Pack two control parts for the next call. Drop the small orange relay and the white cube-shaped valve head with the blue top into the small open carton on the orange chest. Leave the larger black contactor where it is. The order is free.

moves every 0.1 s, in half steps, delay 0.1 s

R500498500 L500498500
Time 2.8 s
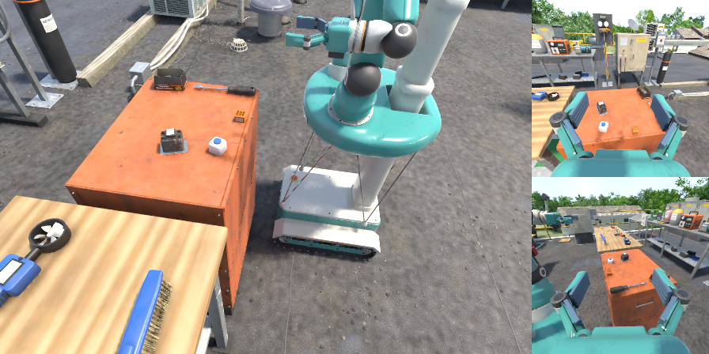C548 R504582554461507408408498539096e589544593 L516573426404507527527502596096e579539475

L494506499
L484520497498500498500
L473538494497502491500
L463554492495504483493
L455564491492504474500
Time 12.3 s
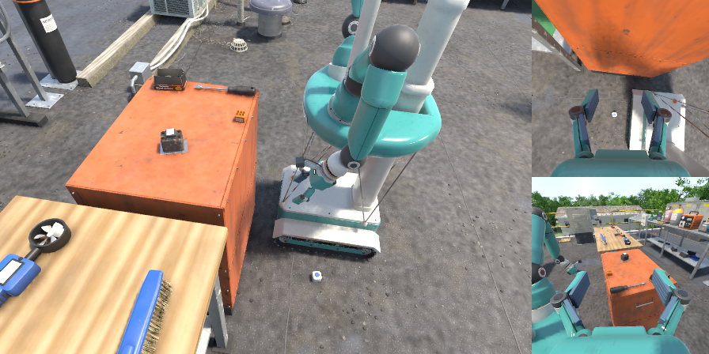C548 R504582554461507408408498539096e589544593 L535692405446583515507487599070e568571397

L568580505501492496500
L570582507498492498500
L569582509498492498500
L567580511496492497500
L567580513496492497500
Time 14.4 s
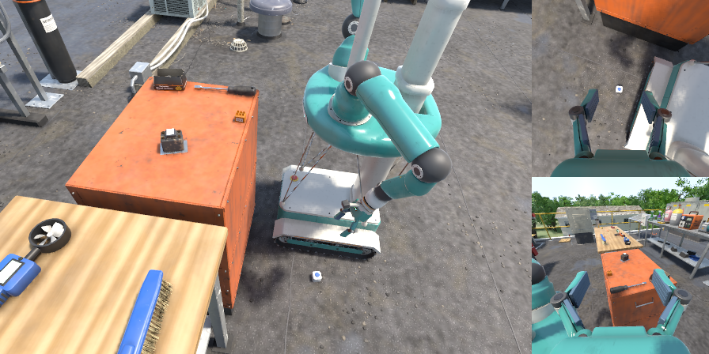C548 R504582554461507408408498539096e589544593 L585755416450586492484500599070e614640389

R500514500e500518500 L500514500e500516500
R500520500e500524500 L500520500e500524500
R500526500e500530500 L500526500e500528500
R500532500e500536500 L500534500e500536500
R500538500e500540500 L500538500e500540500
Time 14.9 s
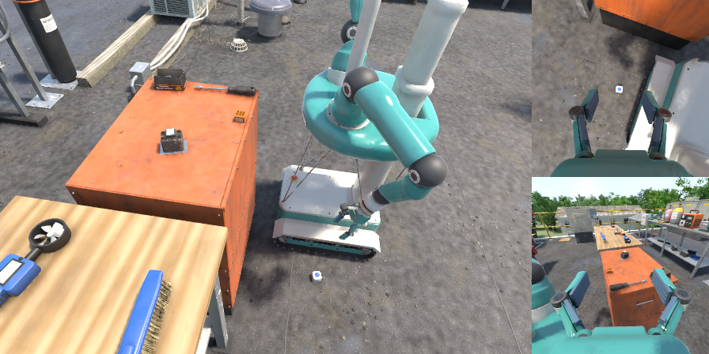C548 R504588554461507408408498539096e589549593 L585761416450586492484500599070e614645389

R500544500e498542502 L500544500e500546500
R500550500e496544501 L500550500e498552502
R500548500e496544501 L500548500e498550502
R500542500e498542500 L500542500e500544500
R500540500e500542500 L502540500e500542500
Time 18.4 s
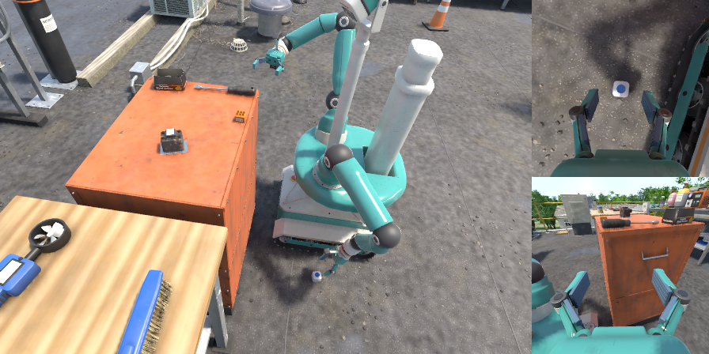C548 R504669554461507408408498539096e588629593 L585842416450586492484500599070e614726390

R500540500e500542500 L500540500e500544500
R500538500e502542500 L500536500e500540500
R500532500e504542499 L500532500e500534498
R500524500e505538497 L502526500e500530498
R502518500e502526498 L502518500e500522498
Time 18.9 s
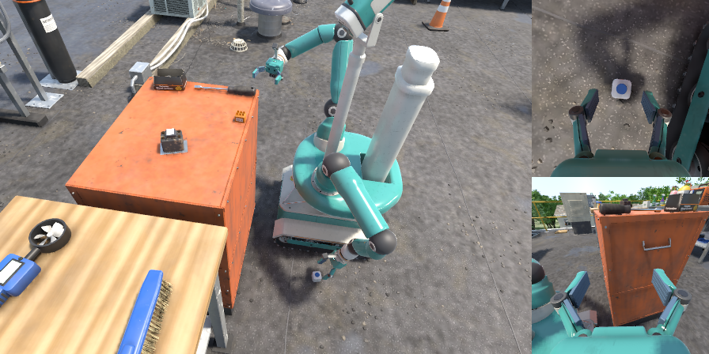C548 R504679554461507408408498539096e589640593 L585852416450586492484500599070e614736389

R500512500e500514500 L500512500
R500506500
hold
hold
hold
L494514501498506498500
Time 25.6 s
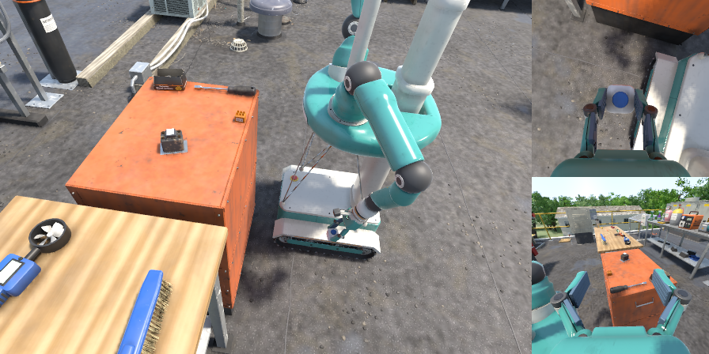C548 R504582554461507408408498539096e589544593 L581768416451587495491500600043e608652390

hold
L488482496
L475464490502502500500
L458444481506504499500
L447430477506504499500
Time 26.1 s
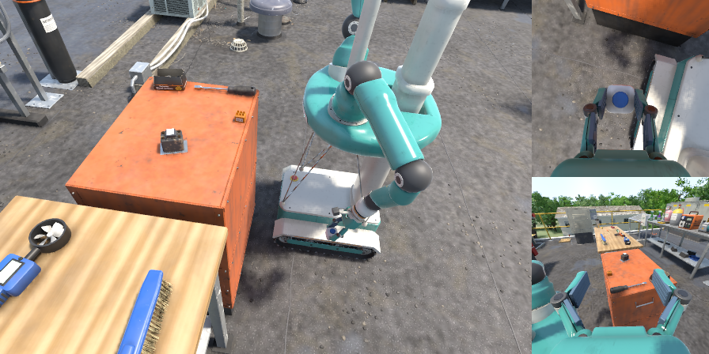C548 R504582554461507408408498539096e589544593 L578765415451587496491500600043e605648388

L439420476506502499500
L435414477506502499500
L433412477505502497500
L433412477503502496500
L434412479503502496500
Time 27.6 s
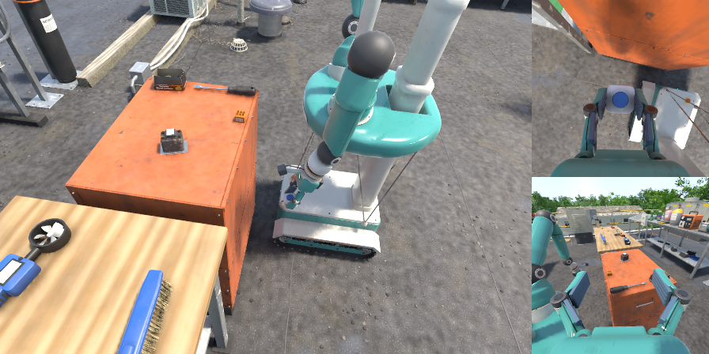C548 R504582554460507408408498539096e589544593 L527696403463593500494498600043e556570402

L449404516492500497500
L454402523494498497500
L459402530494498497500
L462402536494500499500
L465404543496500501500
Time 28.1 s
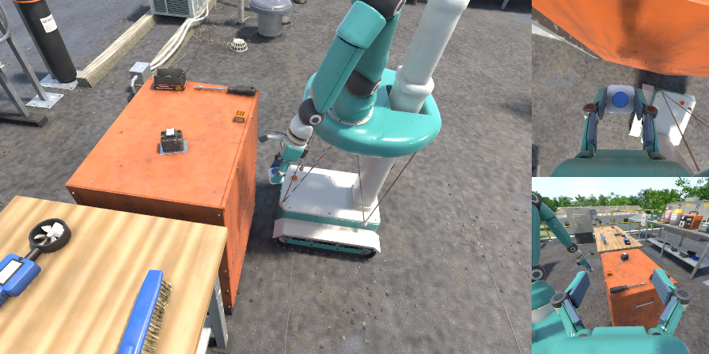C548 R504582554461507408408498539096e589544593 L513670408467594493493505600043e562550424

L466408551497500504500
L463412557497502506500
L454422562499504506500
L445432566503504507500
L434444571505504505500
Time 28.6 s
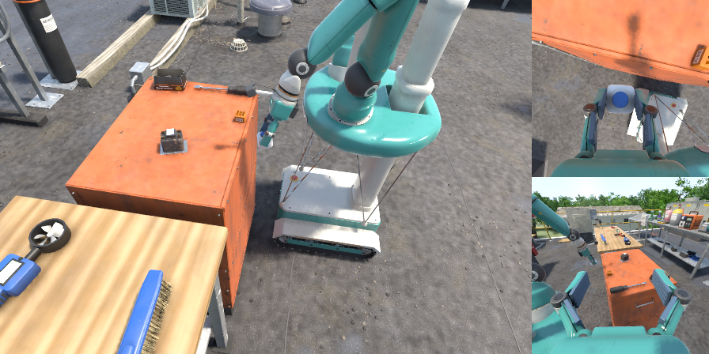C548 R504582554461507408408498539096e589544593 L503645422464593490494508599043e577543436

L428454574507506505500
L421464575507506505500
L419472574505506505500
L419478576505504505500
L419482576505504505500
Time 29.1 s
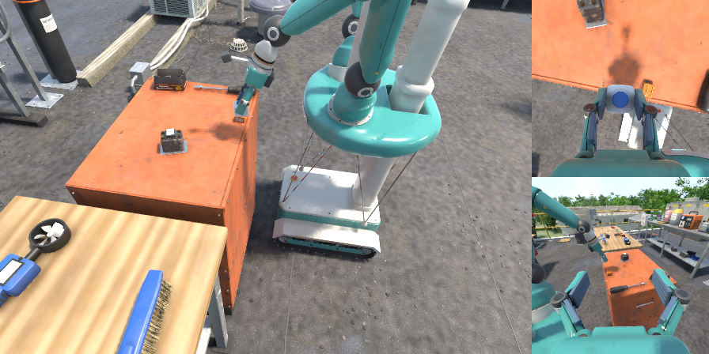C548 R504582554460507408408498539096e589544593 L484634442460591495497504600043e568544435

L421486577
L421488577504504503500
L421490577503502505500
L421492577
L423496579501502504500
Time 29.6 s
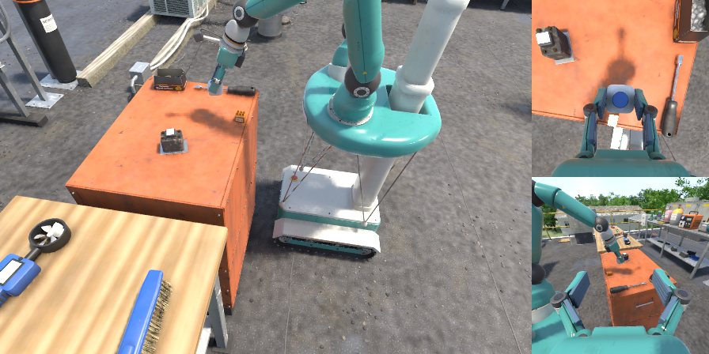C548 R504582554460507408408498540096e589544593 L462630462458591499500501600043e548547441

L423498579501502504500
L423500579501500506500
L425502579
L425506579501500506500
L425508579501500506500
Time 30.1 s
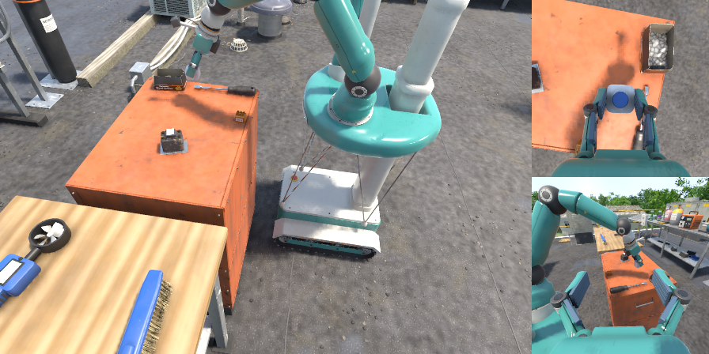C548 R504582554460507408408498540096e589544593 L441631484455589500500500600043e529555455

L430512574499498506500
L439514567499498508500
L453512551
R502496500 L468508533501500504500
L483502516
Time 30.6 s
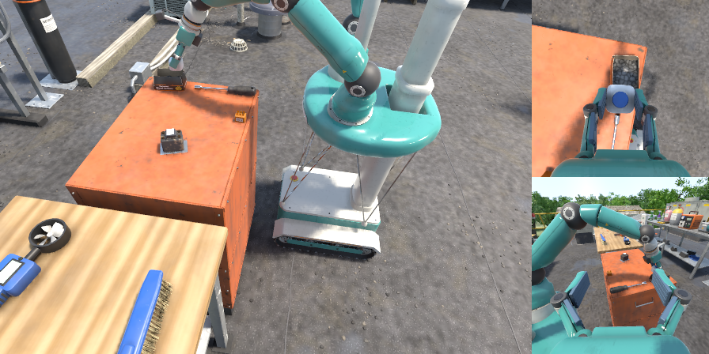C548 R504582554460507408408498540096e589544593 L424635503451587499499501600043e515568471

L495498503500500502500
hold
hold
hold
hold
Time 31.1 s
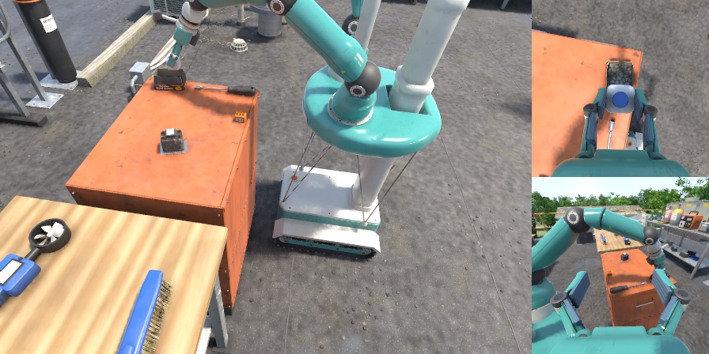C548 R504582554461507408408498539096e589544593 L422635505450587499498500600043e513570473

L502514498
L503528496502500500500
L502536498
L500530498500500500514
L502518500
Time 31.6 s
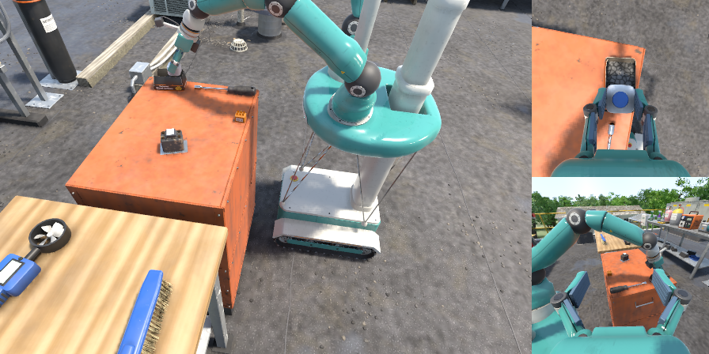C548 R504582554461507408408498539096e589544593 L422642504450587500498500600043e512571472

L502504500
hold
hold
hold
L505480497
L514464490500500500497
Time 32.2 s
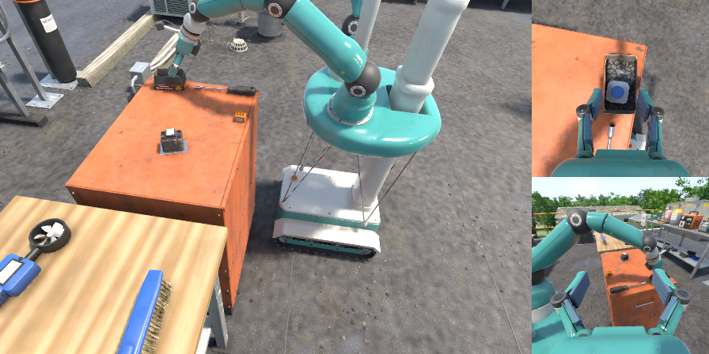C548 R504582554461507408408498539096e589544593 L422643504450587499498500600057e512572472

L541464472500502500500
L568476452500504498500
L583488438500506498500
L587496435501508496500
L591500436501508496500
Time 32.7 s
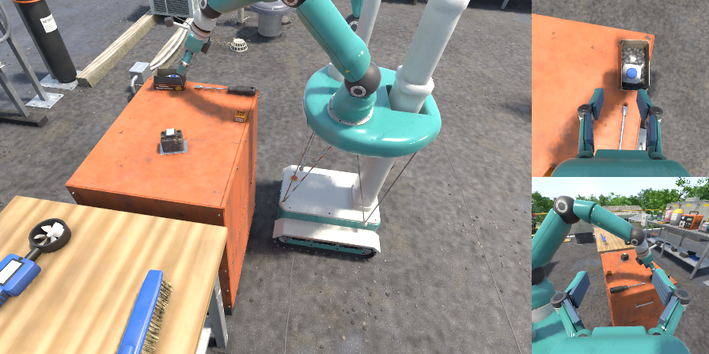C548 R504582554461507408408498539096e589544593 L434637495450587501501500600054e522560462

L591500436499508496500
L592502434499508496500
L590502433501508496500
L590502433501508496500
L590500433499508496500
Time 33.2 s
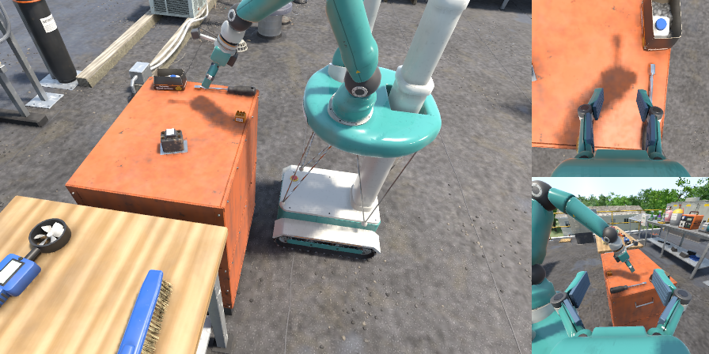C548 R504582554461507408408498539096e589544593 L459638478453588505509500600054e541549447

L589500435499508496500
L587502435499508496500
L581514438499506496500
L567526448
L535534469500502498500
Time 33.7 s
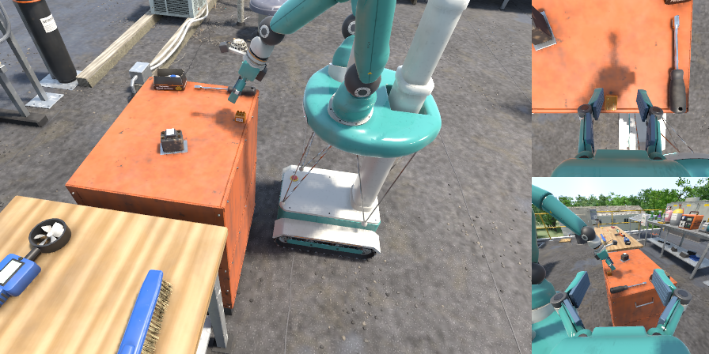C548 R504582554461507408408498539096e589544593 L482640460455589507516500599054e562544436

L506534489
L496522497
L498506500
hold
hold
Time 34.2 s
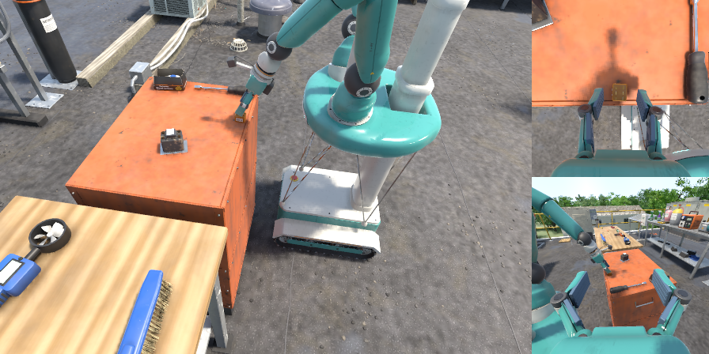C548 R504582554461507408408498539096e589544593 L486647456456589508517500599054e561545435

L496514501
L492528501498498498492
L490532500
L490524500500498500467
L496514499
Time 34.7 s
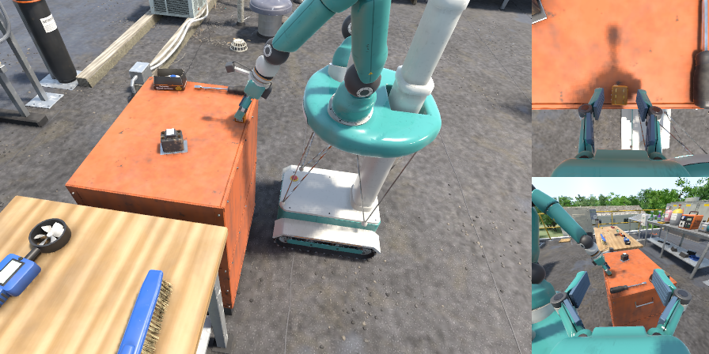C548 R504582554461507408408498539096e589544593 L485652456457590507516500599050e556546435

L500504498
hold
hold
L500482500498500502500
L500462500497498504490
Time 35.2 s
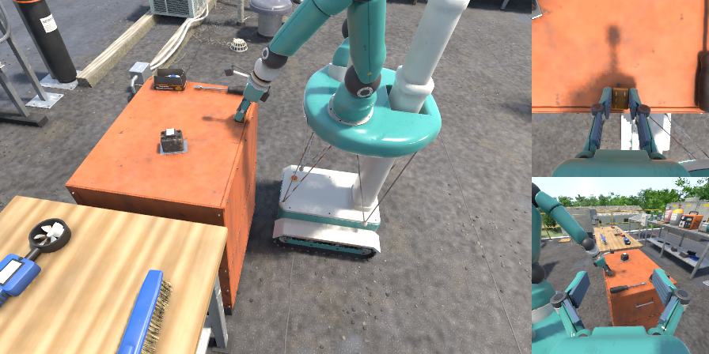C548 R504582554461507408408498539096e589544593 L484654456457590507516500599027e553547435

L493438503497496508500
L484424510496494510500
L462428524498494510500
L437442537501496506500
L424466547502498500500
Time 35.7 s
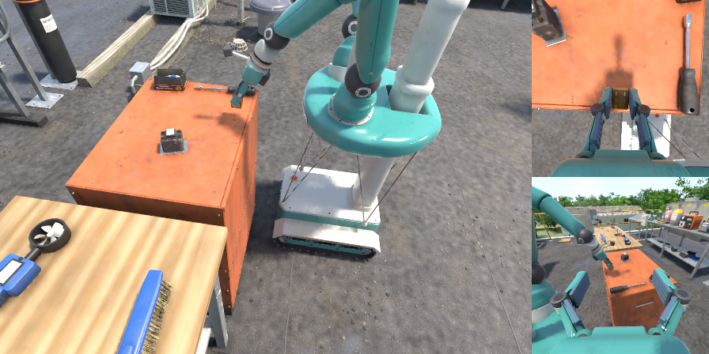C548 R504581554461507408408498539096e589544593 L480639459450587503512504599027e562544437

L417484552501498496500
L415494553501496494500
L414498555501494494500
L417502554501494494500
L417502554501494494500
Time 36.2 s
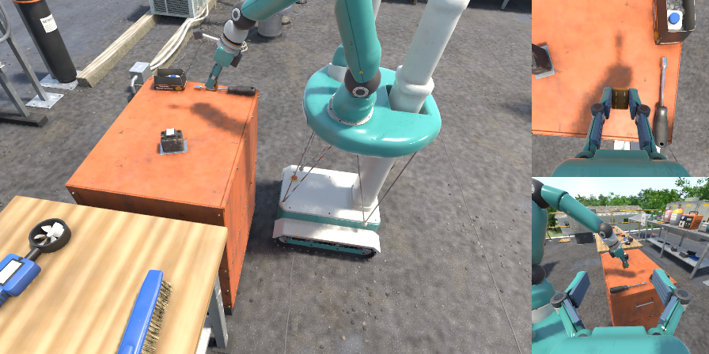C548 R504582554460507408408498540096e589544593 L458635473454589502508502600027e542549445

L415500553501494496500
L415500553500494498500
L415500553500494500500
L415500553500494500500
L415500553502494502500
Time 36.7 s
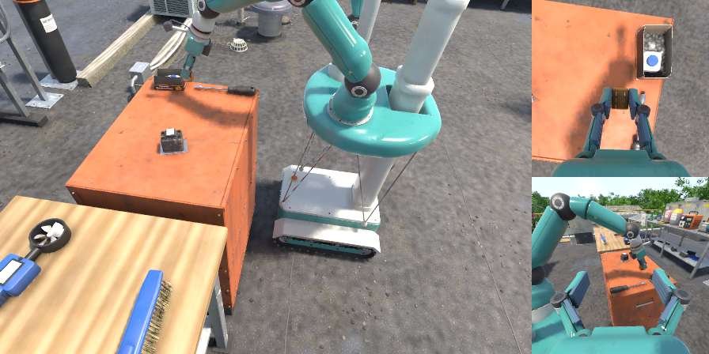C548 R504582554460507408408498540096e589544593 L435636487459591499503502600027e521561459

L415498553501496504500
L419498550501496506500
L428498543503496509500
L444496532
L462494520
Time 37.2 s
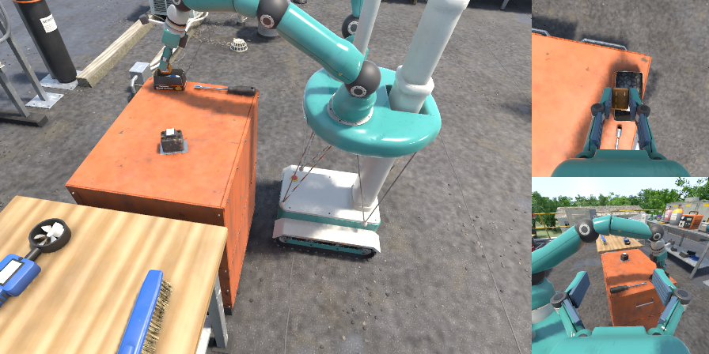C548 R504582554460507408408498540096e589544593 L413637501457590499498501600027e506582476

L482494511
hold
hold
hold
hold
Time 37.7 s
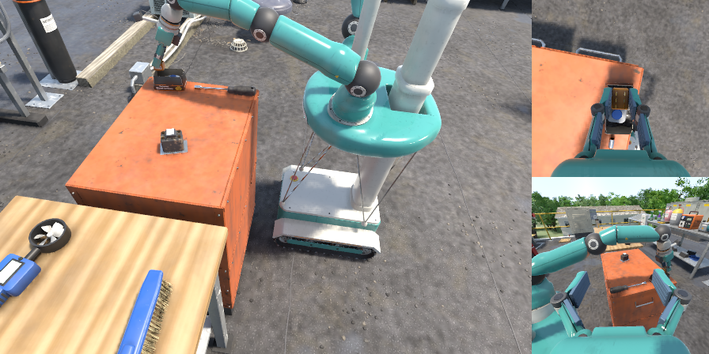C548 R504582554461507408408498539096e589544593 L409637504456590499498500600027e502593482

hold
L500508500
L500520500
L500526500
L502522498500500500514
L502512498
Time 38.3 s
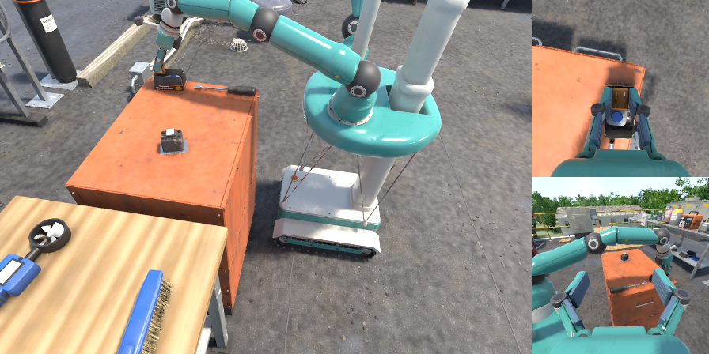C548 R504582554461507408408498539096e589544593 L408641504456590499498500600027e502593481

L502502500
hold
hold
hold
L500482500
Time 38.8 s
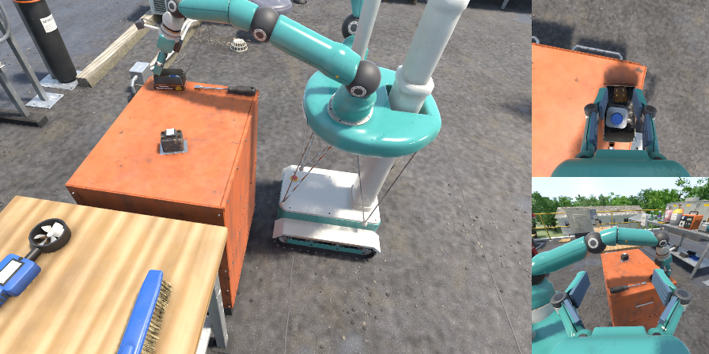C548 R504582554461507408408498539096e589544593 L408643504456590499498500600041e502592481

L500466500500500500516
L502448500
L504436499500500500532
L515424496
L525418494500500500534
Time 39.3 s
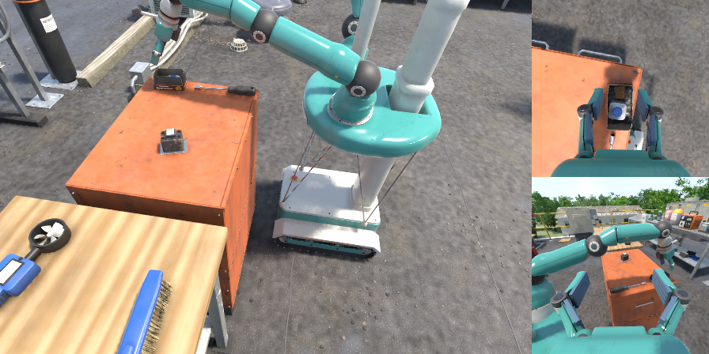C548 R504582554461507408408498539096e589544593 L409631504456590499498500600061e502595484

L534418491
L538432492500498500515
L532450491
L523466494
L514482498
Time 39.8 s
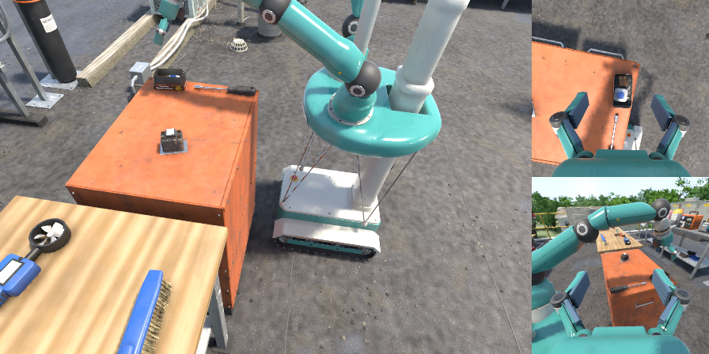C548 R504582554461507408408498539096e589544593 L417614502455589499497500600096e508579479

hold
hold
hold
L500496498
hold
hold
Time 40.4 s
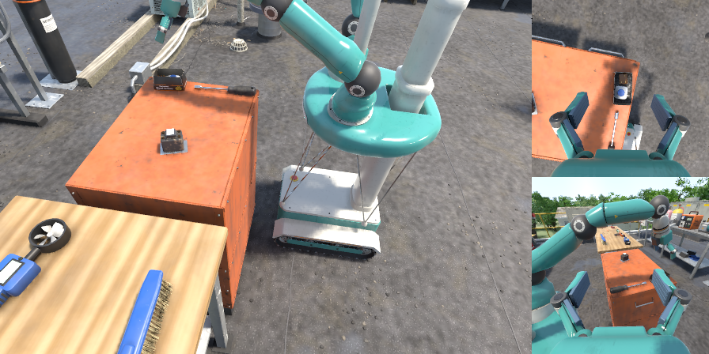C548 R504582554461507408408498539096e589544593 L418613502456590499497500600096e510576478

hold
hold
hold
hold
hold
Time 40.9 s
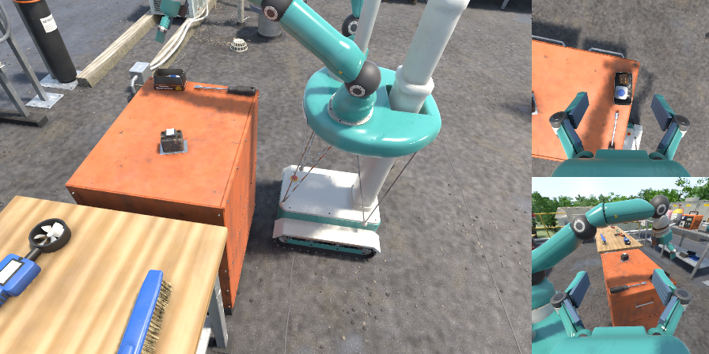C548 R504582554461507408408498539096e589544593 L418613502456590499497500600096e510576478

hold
hold
hold
hold
hold
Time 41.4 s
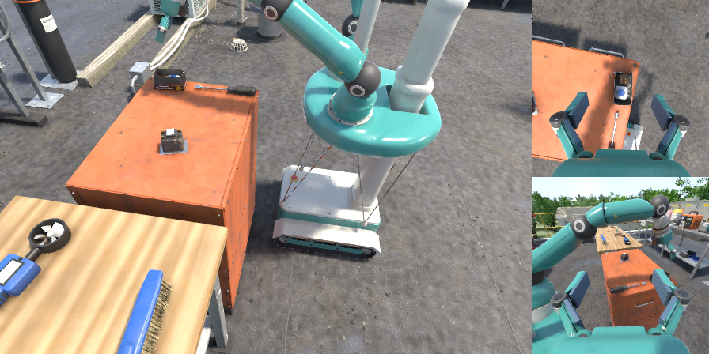C548 R504582554461507408408498539096e589544593 L418613502456590499497500600096e510576478

done
